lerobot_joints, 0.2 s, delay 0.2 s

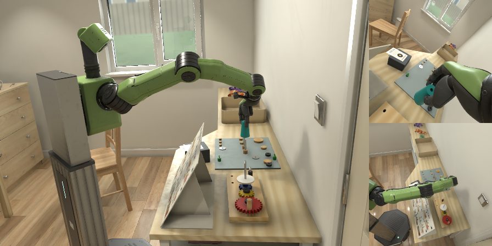R joints -41 126 65 63 85, 515 -468 268, 1 1 -100, 59 81 2, 24, tips 14 28 124, 24 66 125, 6 67 125, -10 43 55. Torso joints 664. Base. Camera -518 -1319 737, 59 74 -32, 76 -64 -6
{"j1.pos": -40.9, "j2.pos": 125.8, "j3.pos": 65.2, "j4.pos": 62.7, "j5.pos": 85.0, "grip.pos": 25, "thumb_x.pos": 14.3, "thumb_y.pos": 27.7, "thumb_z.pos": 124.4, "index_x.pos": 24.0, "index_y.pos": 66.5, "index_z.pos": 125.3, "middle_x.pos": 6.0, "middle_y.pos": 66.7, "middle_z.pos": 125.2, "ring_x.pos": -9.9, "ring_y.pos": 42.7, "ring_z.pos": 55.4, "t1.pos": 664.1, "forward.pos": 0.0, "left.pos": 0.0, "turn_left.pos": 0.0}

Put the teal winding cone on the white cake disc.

{"j1.pos": -40.9, "j2.pos": 126.1, "j3.pos": 65.5, "j4.pos": 62.5, "j5.pos": 85.3, "grip.pos": 10, "thumb_x.pos": 16.9, "thumb_y.pos": 48.7, "thumb_z.pos": 117.4, "index_x.pos": 22.8, "index_y.pos": 56.5, "index_z.pos": 122.6, "middle_x.pos": 5.4, "middle_y.pos": 56.6, "middle_z.pos": 121.5, "ring_x.pos": -9.9, "ring_y.pos": 42.4, "ring_z.pos": 55.7, "t1.pos": 664.1, "forward.pos": 0.0, "left.pos": 0.0, "turn_left.pos": -10.1}
